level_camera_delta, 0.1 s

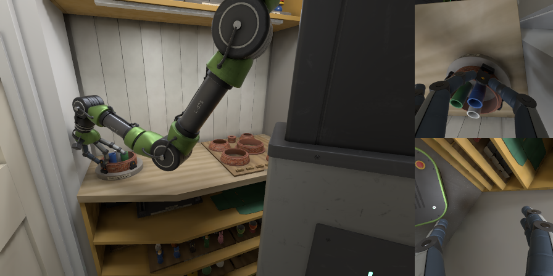R 475 501 567, 10 89 45, 38 -45 81, 126, tips 0 -75 146, 12 74 147, -12 74 147. L -436 337 721, 20 96 20, -98 18 8, 61, tips 0 17 146, 12 -21 148, -12 -101 130. Base. Camera 1239, 0 32 95, 100 0 0

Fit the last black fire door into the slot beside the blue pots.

R500500500i500500500m500500500 L498508504500500500485t500498500i500503499m500500500
